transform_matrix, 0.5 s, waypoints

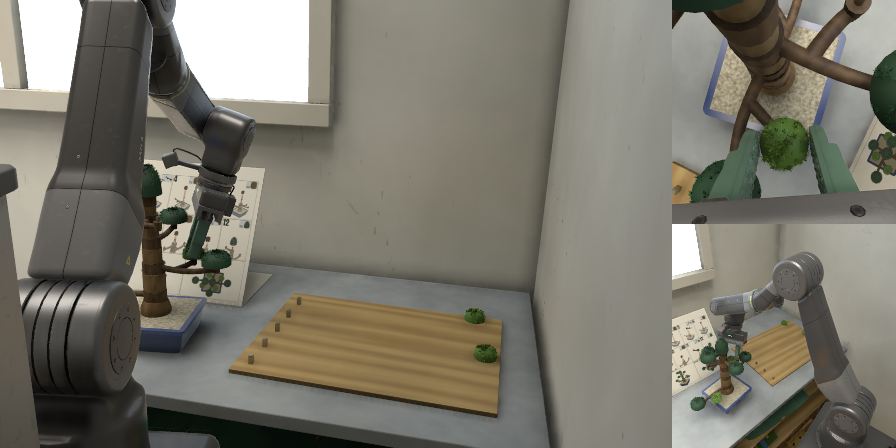R 569 15 167, -11 32 -94, 94 33 1, 39. Base. Camera -518 -308 555, 95 5 -29, 6 -100 2
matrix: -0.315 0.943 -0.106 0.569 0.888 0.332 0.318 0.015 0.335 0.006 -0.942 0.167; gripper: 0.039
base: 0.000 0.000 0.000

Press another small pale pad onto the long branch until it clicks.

matrix: -0.312 0.943 -0.114 0.569 0.890 0.333 0.312 0.015 0.332 -0.004 -0.943 0.168; gripper: 0.049
